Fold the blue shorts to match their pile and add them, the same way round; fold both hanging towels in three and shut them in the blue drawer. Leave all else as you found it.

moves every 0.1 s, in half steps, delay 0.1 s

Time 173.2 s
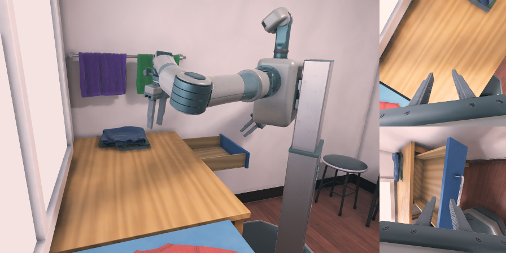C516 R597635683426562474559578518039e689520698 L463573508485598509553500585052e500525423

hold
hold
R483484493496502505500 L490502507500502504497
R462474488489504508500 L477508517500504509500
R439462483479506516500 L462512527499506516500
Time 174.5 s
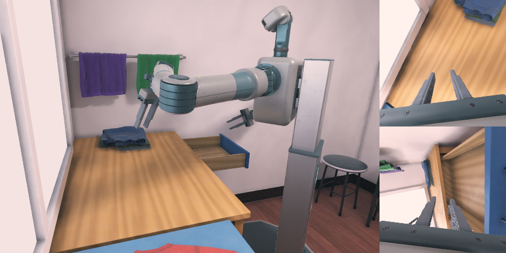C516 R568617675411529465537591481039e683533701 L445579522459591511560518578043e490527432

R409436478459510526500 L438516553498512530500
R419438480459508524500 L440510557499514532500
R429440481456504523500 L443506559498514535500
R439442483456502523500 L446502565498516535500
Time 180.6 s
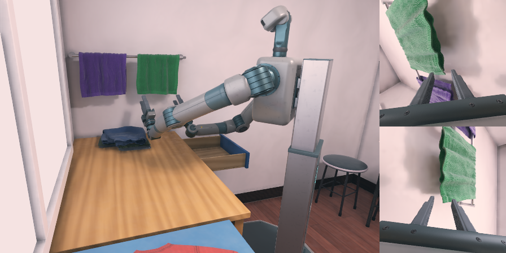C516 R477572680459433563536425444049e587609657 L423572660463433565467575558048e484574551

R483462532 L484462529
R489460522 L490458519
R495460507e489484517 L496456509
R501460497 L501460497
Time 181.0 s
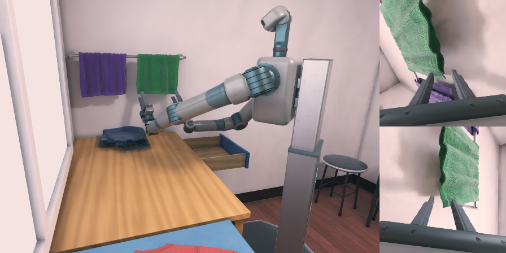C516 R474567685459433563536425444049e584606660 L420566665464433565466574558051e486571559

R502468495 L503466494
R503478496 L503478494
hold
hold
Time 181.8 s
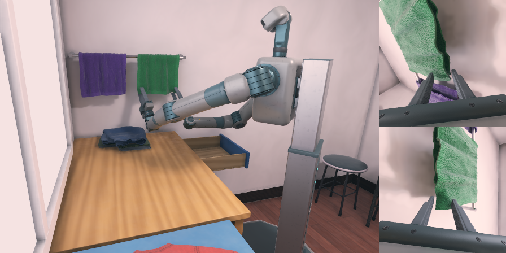C516 R474561685459433563536425444049e584604662 L420560666463433565467574558051e482568555

L504496495
L503496494
hold
hold
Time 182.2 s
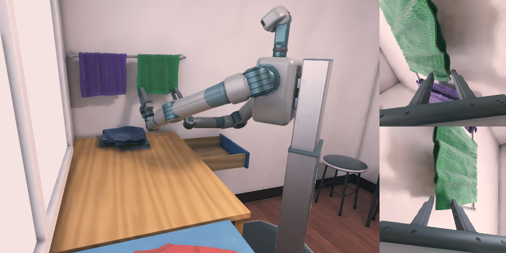C516 R474561685459433563536425444049e584604662 L420560665463433565467574558051e482568554

hold
hold
R504496498500500500490 L504496498500500500489
R505496497500500500490 L504494498500500500479
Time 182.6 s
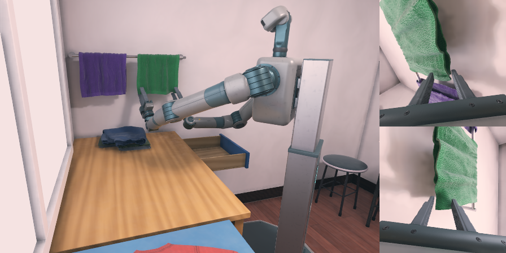C516 R474561685459433563536425444048e584604662 L420560665463433565467574558051e482567554

R505494497500500500490
R508494498501500502490 L503494496500500500490
R508494498501500502490 L501494497
R508494498500500500490 L501492497500500500490
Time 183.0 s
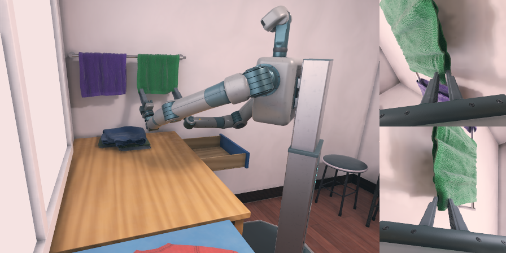C516 R474560685460433563537426444029e584604662 L420560665463433565467574558020e482567554

R506494499500500500490
R506494499500500500491 L503492496500500500494
R506492499500500500491 L503494496500500500494
R507494496500500500495 L503492496500500500495
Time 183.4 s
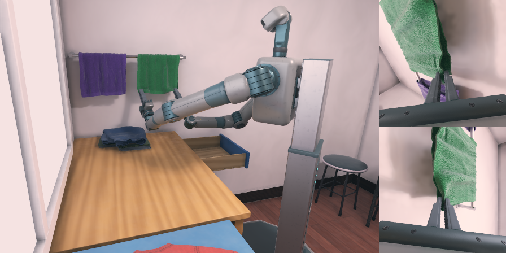C516 R475560685460433563537426444010e585604663 L420559665463433565467575558010e481567553

R505494497500500500495 L503494496500500500495
hold
hold
hold
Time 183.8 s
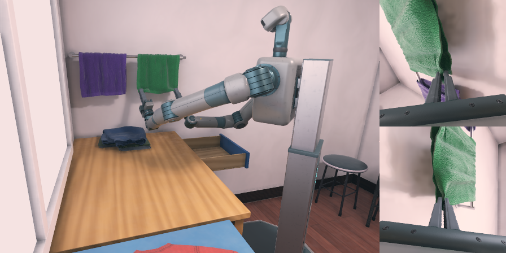C516 R476559685459433563537425444006e586604663 L420559665463433565467575558008e481567553

hold
hold
hold
hold
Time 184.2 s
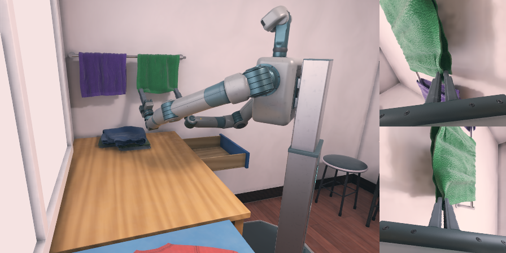C516 R476559685459433563537425444006e586604663 L420559665463434565467575558008e481567553

hold
hold
hold
hold
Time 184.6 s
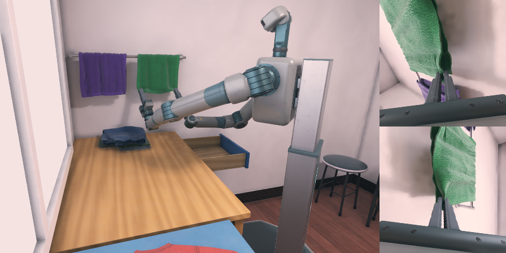C516 R476559685459433563537425444006e586604663 L420559665463434565467575558008e481567553

hold
hold
hold
hold
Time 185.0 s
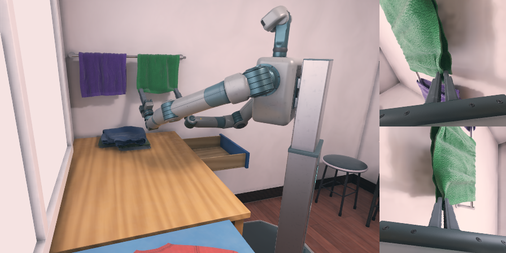C516 R476559685459433563537425444006e586604663 L420559665463433565467575558008e481567553

R503498496 L503496496
R508494485499500498500 L506494486497500499500
R512490471495500496500 L512490471494500497500
R517486455492498493500 L516486453490500494500e452476417
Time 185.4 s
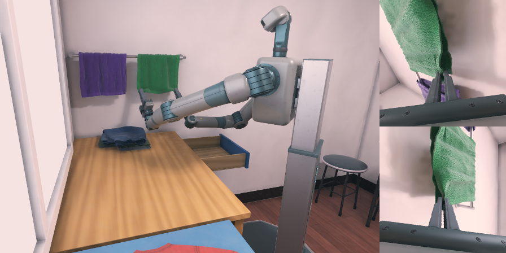C516 R476559684459434563536425445006e586605663 L420559664463434565467575557008e480566552

R520482444488498490500 L519482442487500493500e449470400
R523480436485498490500 L523480436485500492500
R525478432483498489500 L525480432482500491500
R527476431482496487500 L526476430481500490500
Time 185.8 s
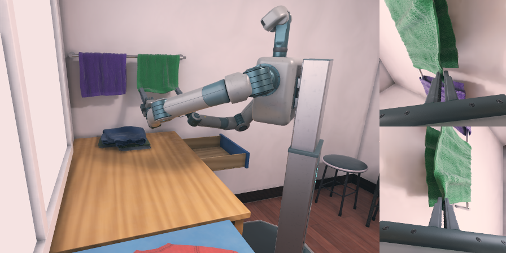C516 R479557675455441567532419451006e588608660 L423557655459442570471581551008e471562535

R528476429482496487500 L525474428481502490500
R527472431479494486500e494518458 L525472432477502487500
R526470434477494483500e486516456 L524470435475502486500
R525468439475494482500e477512453 L524466438474502485500e482434401
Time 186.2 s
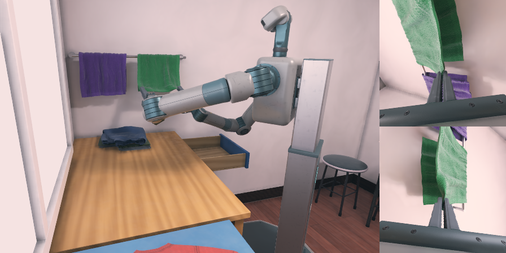C516 R483553663449453572527412462006e589612653 L426553643455454576477589540003e465556514

R525468441475494482500 L523468440472502485500e486428405
R524468442475492482500 L522466443472502485500e490422417
R523468445476492481490 L520466444472500485500
R521466450475492479500 L520464449474500485500
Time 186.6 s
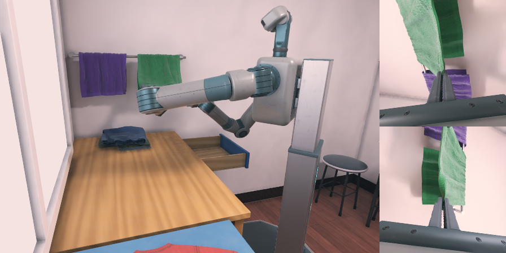C516 R486548653441470575518405476006e585614644 L429548633452470583485596525003e463544498

R521466455475494479500 L519466454473500483500
R520466460475494479500 L517466459471502484500
R517468464475494479500 L514466463471502484500
R516468467476492481500 L514468466474500485500
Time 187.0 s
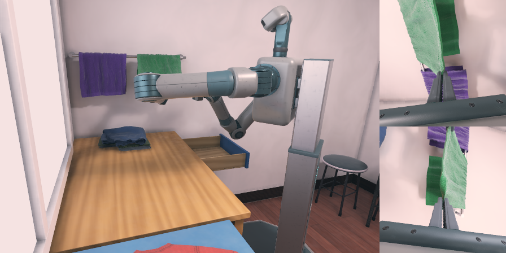C516 R489542645436489576507401491005e576613634 L431542625450489586494599510003e462530486

R515470469478492480500 L514470470475500486500
R514474475482494483500 L512474476478500489500
R511478478485496488500 L509478479484500491500
R509486486 L507484487489500492500
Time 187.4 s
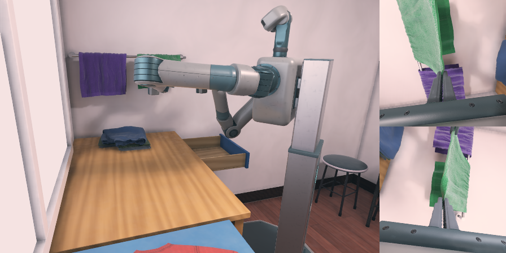C516 R491538640432504573496400503005e566608624 L433538620450504586502600496003e464515480

R505492493494500497500 L505492493
R504496500
R504498503499500498500
hold
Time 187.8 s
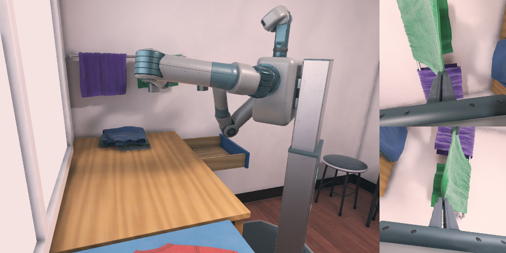C516 R491537639432508573494400506005e562606621 L433537619450508586504600493003e465509478

hold
R504498500
hold
R507498501 L505498504
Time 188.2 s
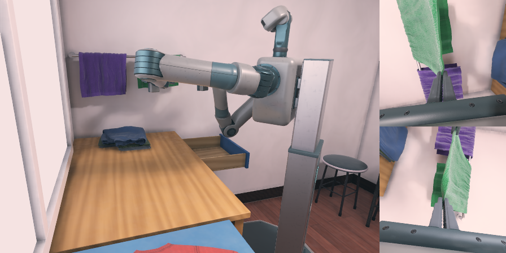C516 R492537639432508573494400506005e562606621 L433537618450508586504600493003e465509478

hold
hold
hold
hold
hold
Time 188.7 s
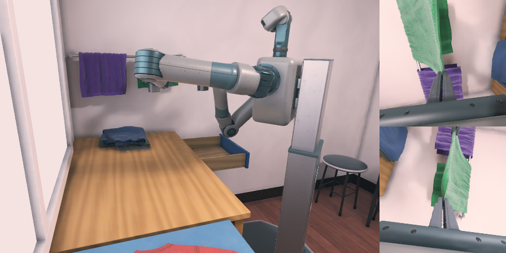C516 R492537639432508573494400506005e562606621 L433537619450508586504600493003e465509479

R503496501 L503494501
R503488501e499488507 L503486501e500486504
R503474501e499474507 L503474501e500472504
R504460500e501460506 L503458501e500458504
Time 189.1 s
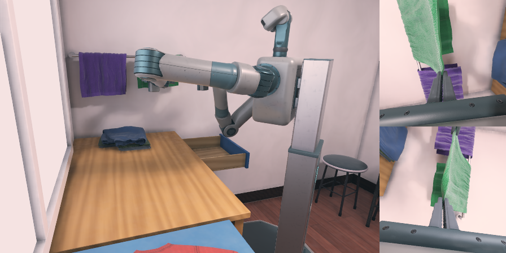C516 R492536639432508573494400506005e562605621 L433536619450508586504600493003e465508479

R504448500e498450501 L504446500e499450503
R504436500e492440498 L504434500e501442502
R503434501e492438498 L504434500e501440502
R503434501e493438499 L503434501e499440503
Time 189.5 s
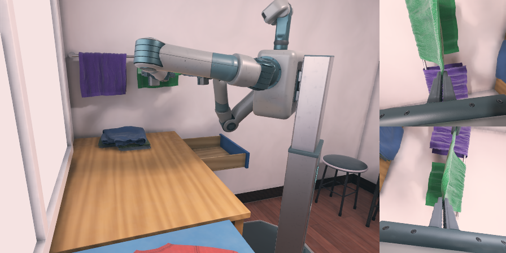C516 R492527639432508573494400506005e561597621 L433527619450508586504600493003e465500479

R503438501e497442499 L503438501e499444503
R504440500e500444500 L504440503e499446503
R504442500e501444502 L505442502e499446503
R504444500e503446501 L504442500e499446503
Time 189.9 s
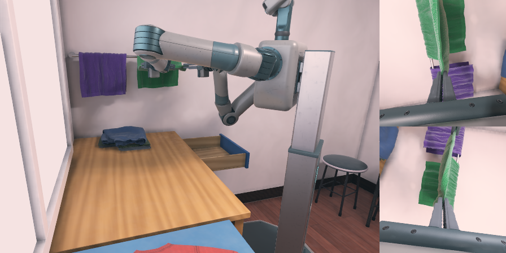C516 R492517639432508573494400506005e560587621 L433517619450508586504600493003e465490479

R503444501e503446501 L504442500e499446503
R503442501e500444500 L503440501e499444503
R503442501e501444502 L503442501e499446503
R504440500e498442501 L503440501e499444503
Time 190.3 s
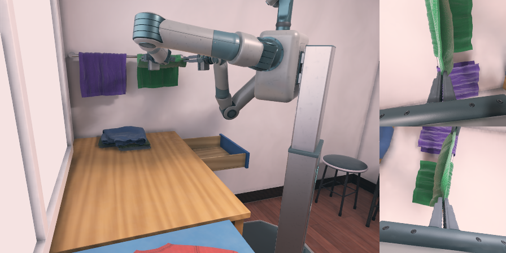C516 R492507639432508573494400506005e561578621 L433507619450508586504600493003e465481479

R505442502e501444502 L503442501e499446503
R505442502e500444500 L504440500e499446503
R505444502e501446502 L504442500e499448503
R503450501e505450502 L504448500e497452504
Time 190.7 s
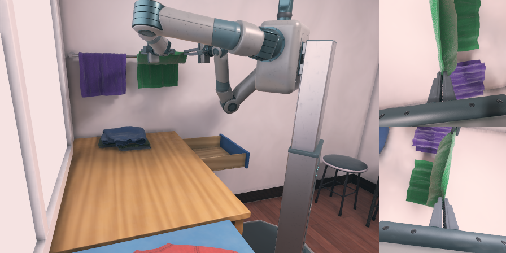C516 R492499639432508573494400506005e561568621 L433499619450508586504600493003e465471479

R503460501e511458503 L503460501e497460504
R503474501 L503474501e497476504
R504488500 Le498490505
hold
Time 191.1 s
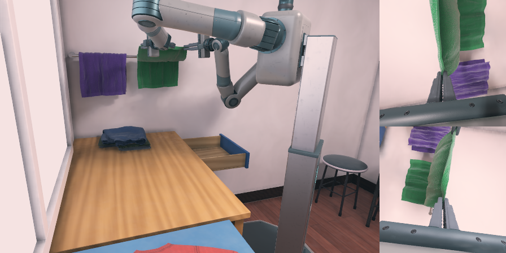C516 R492492639432508573494400506005e562561621 L433492619450508586504600493003e465464479

hold
hold
hold
hold
Re492486536 L505498502
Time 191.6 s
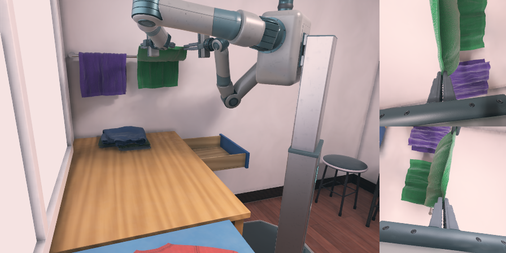C516 R492492639432508573494400506005e562560621 L433492619450508586504600493003e465463479

Re485472565
Re480460585
Re478454586
Re480456574
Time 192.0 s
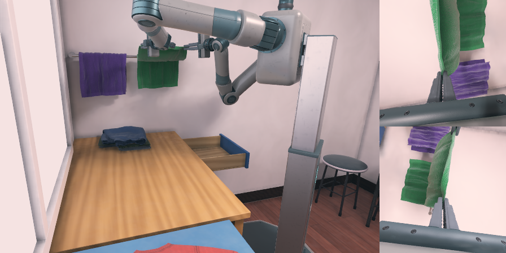C516 R492492639432508573494400505005e560557630 L433492619450508586504600493003e465463479

hold
hold
hold
hold
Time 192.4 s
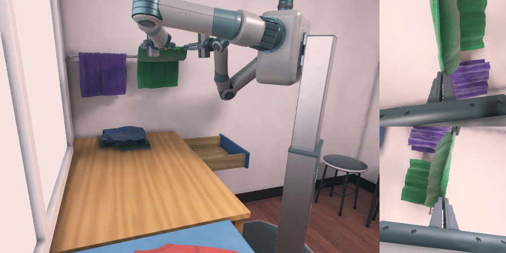C516 R492492639432508573494400506005e558552639 L433492619450508586504600493003e465463479

hold
hold
B498500502
B489500512
B474500529
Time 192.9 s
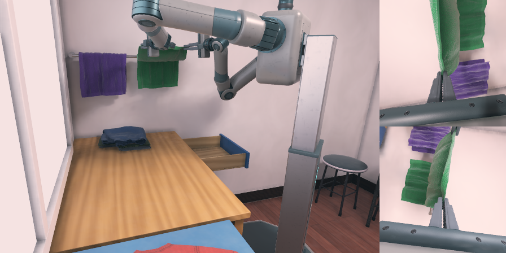C516 R491492638432508573494400506005e558552639 L433492618450509586505600493003e465463479

B460500547
B449500558
B445500563
B447500561
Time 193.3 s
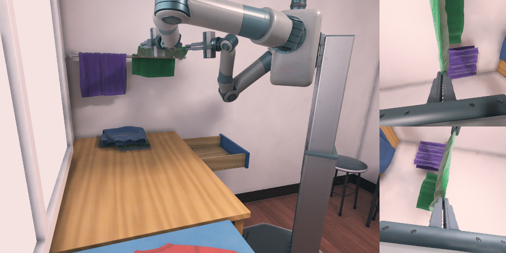C516 R496491610422508562493400505005e560551623 L441491582438508578505600494003e489463452

B455500553
B467500539
B483500521
hold
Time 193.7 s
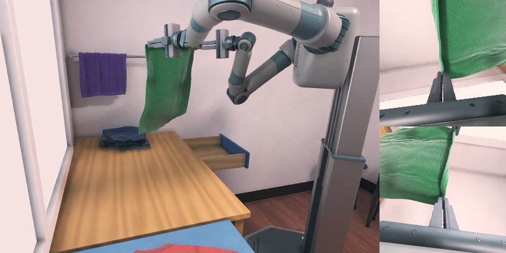C516 R505491583414508550493400504005e566552604 L454491548428508569506600494003e521463425

L493502504
hold
hold
hold
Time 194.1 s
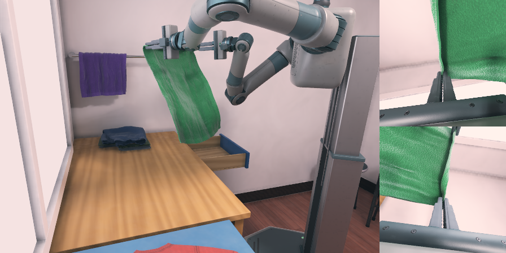C516 R501492584414509550492400504005e566552603 L451493548427509568507600494003e523463423

hold
hold
hold
hold
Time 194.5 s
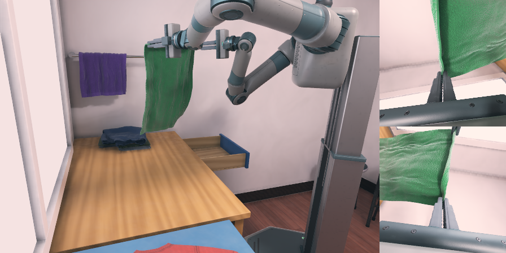C516 R504491583414508550493400504005e566551602 L453491547427508568506600494003e524463423

hold
hold
hold
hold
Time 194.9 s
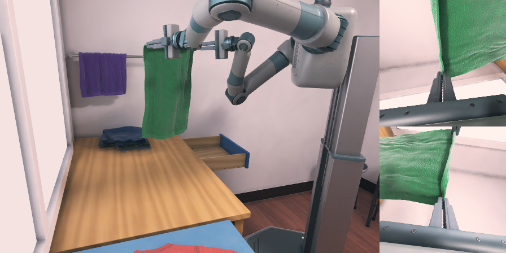C516 R503492584414508550492400504005e566552602 L453492548427509568506600494003e524463423

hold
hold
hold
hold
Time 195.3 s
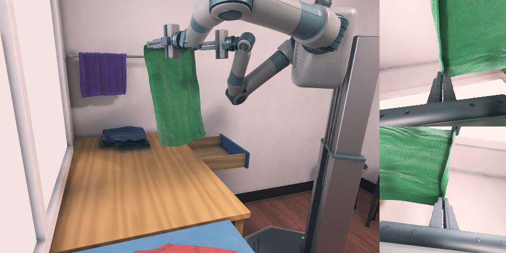C516 R503492584414508550492400504005e566551602 L453492548427509568506600494003e524463423

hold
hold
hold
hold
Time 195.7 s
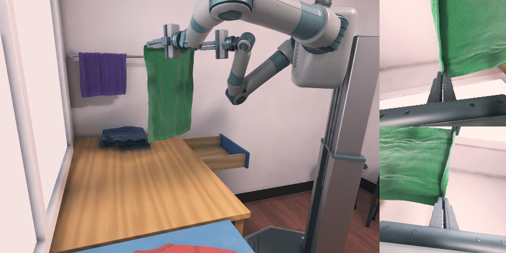C516 R503492583414508550492400504005e566552602 L453492548427508568506600494003e524463423

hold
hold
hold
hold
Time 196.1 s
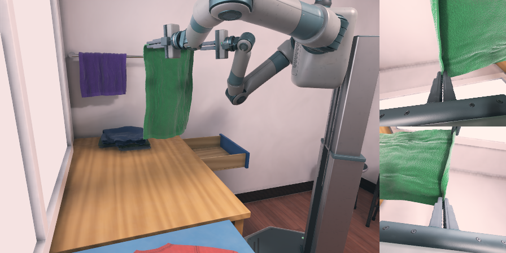C516 R503492584414508550492400504005e566552602 L453492548427508568506600494003e524463423

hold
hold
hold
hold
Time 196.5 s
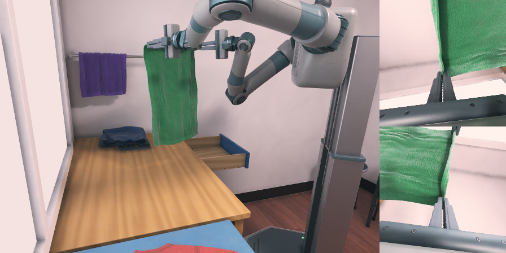C516 R503492584414508550492400504005e566552602 L453492548427508568506600494003e524463423

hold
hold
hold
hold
